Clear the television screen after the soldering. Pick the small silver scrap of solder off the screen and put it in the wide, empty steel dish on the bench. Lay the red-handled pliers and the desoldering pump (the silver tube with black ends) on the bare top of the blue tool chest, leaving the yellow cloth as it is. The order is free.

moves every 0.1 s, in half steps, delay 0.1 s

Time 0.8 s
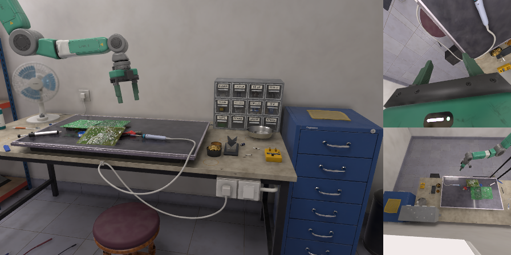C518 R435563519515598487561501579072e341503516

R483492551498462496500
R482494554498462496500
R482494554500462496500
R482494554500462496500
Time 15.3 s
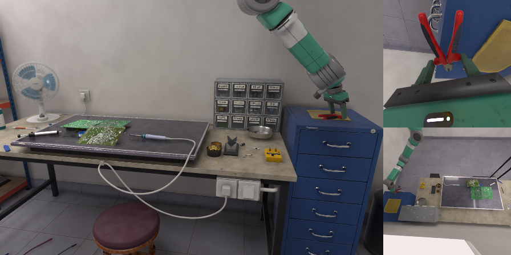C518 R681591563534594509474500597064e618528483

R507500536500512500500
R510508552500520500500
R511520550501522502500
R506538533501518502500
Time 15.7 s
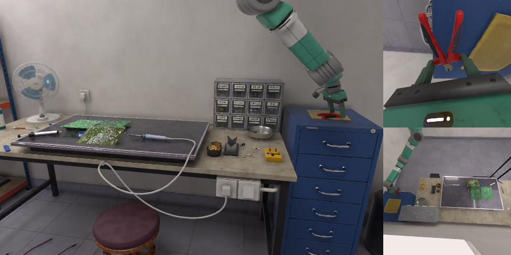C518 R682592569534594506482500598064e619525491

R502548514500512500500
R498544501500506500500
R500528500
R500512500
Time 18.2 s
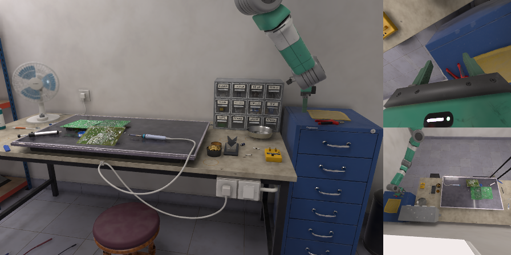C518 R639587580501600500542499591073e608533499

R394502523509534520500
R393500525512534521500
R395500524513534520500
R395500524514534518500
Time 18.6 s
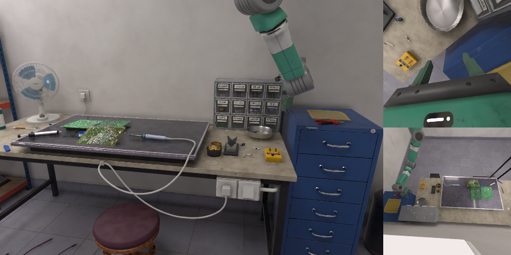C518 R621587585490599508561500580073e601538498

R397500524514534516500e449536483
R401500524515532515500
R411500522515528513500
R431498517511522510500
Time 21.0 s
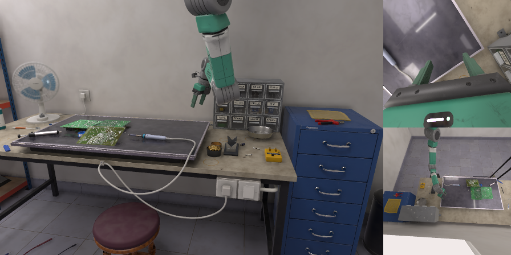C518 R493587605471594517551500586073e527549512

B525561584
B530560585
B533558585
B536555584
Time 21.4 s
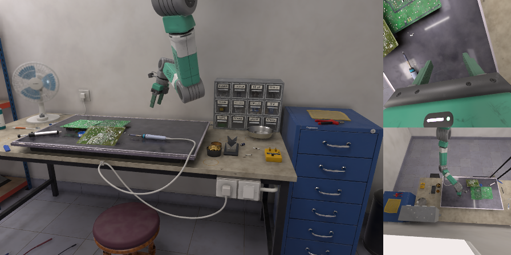C518 R435587602468594509528500596073e491549520

B539552584
B541548582
B541543578
B541537574
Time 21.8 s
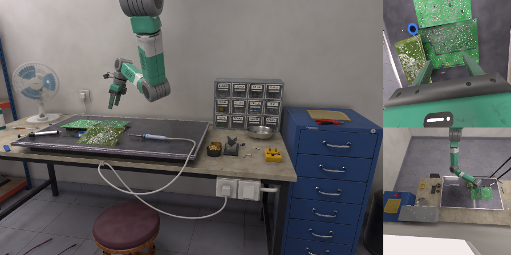C518 R381587592467594501504500600073e455549526

B540532570
B538528565
B535523558
B532518553
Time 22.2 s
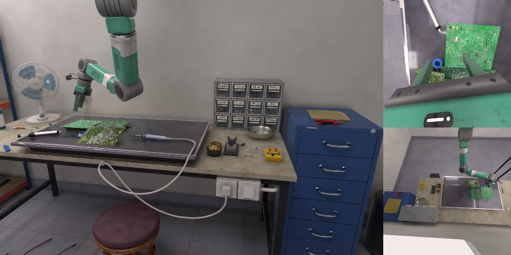C518 R346587580467594495487500599073e433549528

B527515546
B523512538
B519508531
B514505523
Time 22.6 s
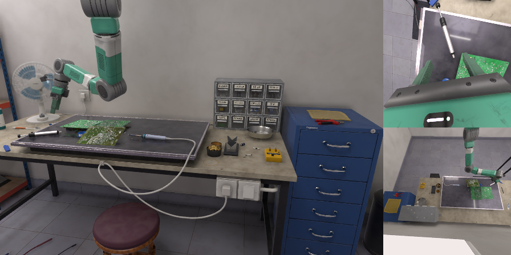C518 R321587569468594491473500596073e412549530

B508503515
B503502507
hold
hold
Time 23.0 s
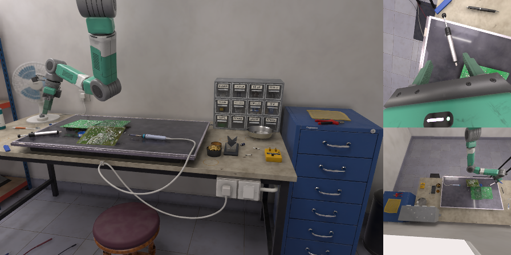C518 R317587566468594490471501596073e408549530

hold
hold
hold
hold
R492508506500500500465
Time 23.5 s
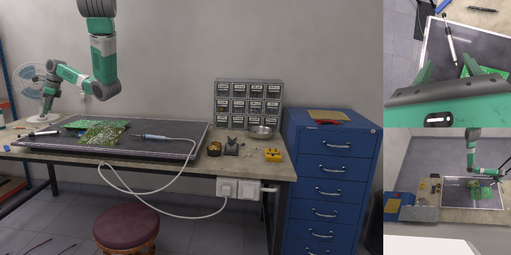C518 R317587567468594490471500596073e409549530

R484520514500498500500
R472538517501496502500
R469556514
R467570504501498502500
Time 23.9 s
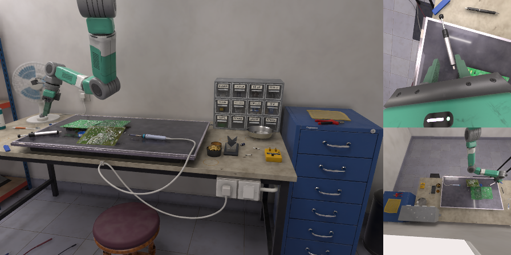C518 R313593569468594489469500595038e407548532

R471574498501498502500
R479562492
R484546494
R489530496500500500500
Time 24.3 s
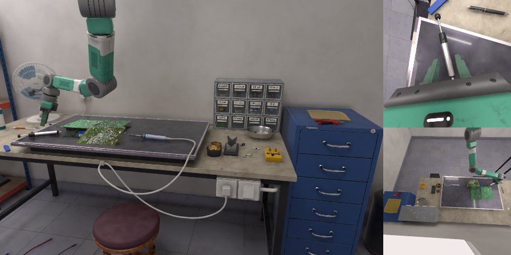C518 R308606569468594489468500595038e403546534

R495520498
R497510499
hold
hold
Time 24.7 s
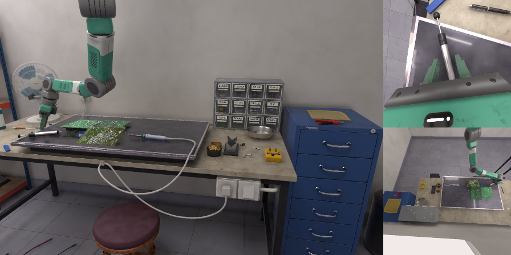C518 R307609568468594489468500595038e401546534

hold
R501510497500498500500
R500520496
R496530495500498500500
R489532496
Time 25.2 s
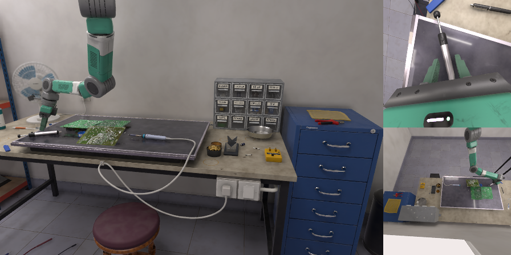C518 R307611568468594489467500594038e401546534

R488528499
R492522497
R495514498
R497508499
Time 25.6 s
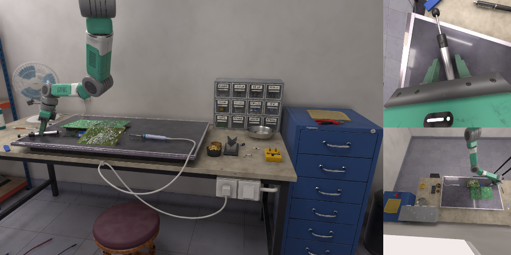C518 R305617567468594489467500594038e398545534

hold
hold
hold
R500500500500498500462
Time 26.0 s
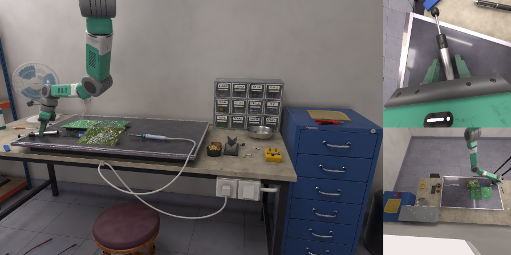C518 R304618567468594489467500594038e398545534

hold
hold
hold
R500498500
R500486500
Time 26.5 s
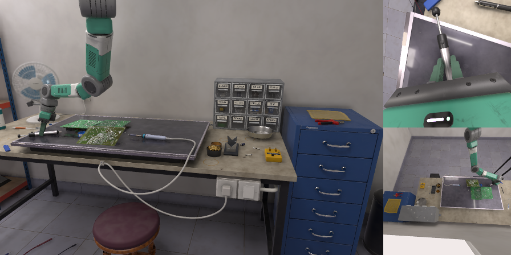C518 R304618567468594488466500594018e398545534

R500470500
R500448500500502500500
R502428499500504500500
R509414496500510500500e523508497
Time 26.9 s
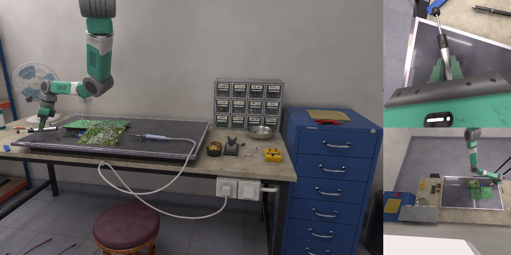C518 R304611567468594489467500594019e399545534

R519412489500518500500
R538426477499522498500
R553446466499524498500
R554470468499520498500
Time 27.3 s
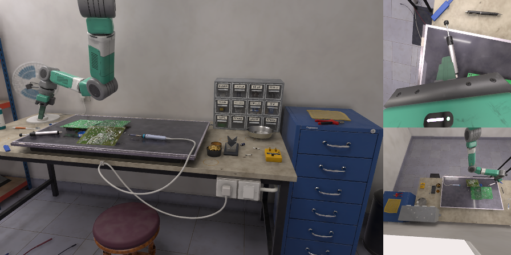C518 R311593563467594494481499598000e407550527

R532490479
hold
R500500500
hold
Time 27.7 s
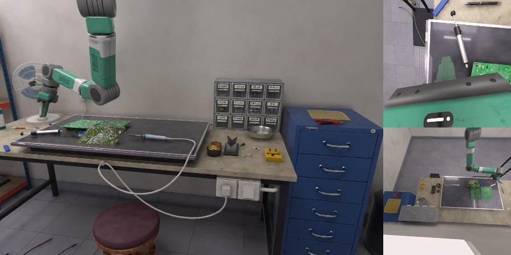C518 R315592561467594495485500599000e409552522

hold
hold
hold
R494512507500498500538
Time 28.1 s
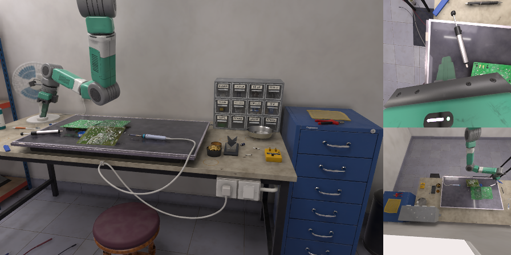C518 R315592561467594495485500599000e409552522

R489524516
R480542529501494502500
R474556535501492502500
R470564542500490500500
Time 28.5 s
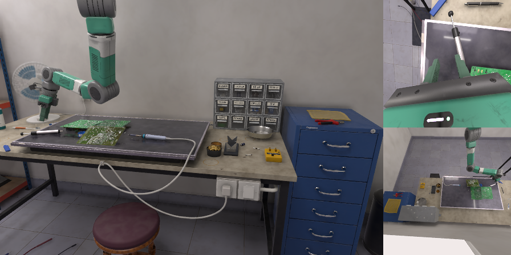C518 R312599565467594494481500598038e407550527

R470560542498492501500
R477546532499494503500
R484532522501496502500
R491518510
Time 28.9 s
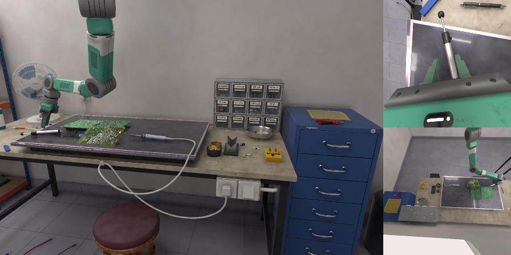C518 R307609572467594492477500597038e401546534

hold
hold
hold
hold
R498516501
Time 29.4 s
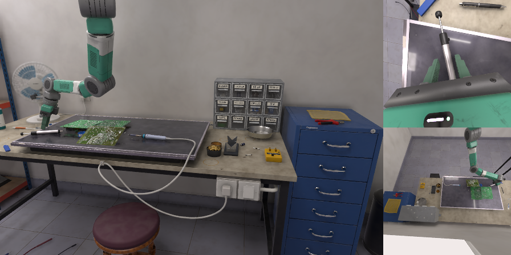C518 R307610573467594492477500597038e401545535

R495530502
R492538501
R489532500
R492524497
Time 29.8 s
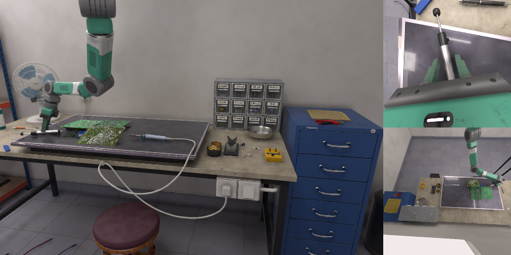C518 R305616573467594492477500597038e398544535

R495512498
hold
hold
hold
